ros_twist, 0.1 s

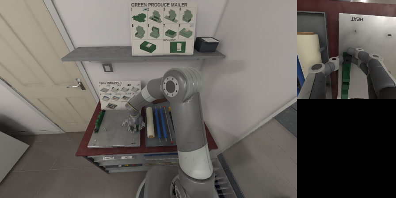R 439 305 64, 0 0 -100, -14 99 0, 20, tips 0 -21 175, 30 9 174, 0 23 178, -30 120 161. Base. Camera 22 164 816, 72 7 -69, 10 -99 0

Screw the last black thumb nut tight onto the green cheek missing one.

twist: {linear: {x: 0.000, y: 0.000, z: -0.010}, angular: {x: 0.00, y: 0.00, z: -0.96}}
gripper: {position: 0.005}
thumb: {thumb_x: 0.000, thumb_y: 0.000, thumb_z: 0.000}
index: {index_x: 0.000, index_y: 0.000, index_z: 0.000}
middle: {middle_x: 0.000, middle_y: -0.016, middle_z: -0.007}
ring: {ring_x: 0.000, ring_y: -0.017, ring_z: 0.016}
cmd_vel: {linear: {x: 0.000, y: 0.000}, angular: {z: 0.00}}
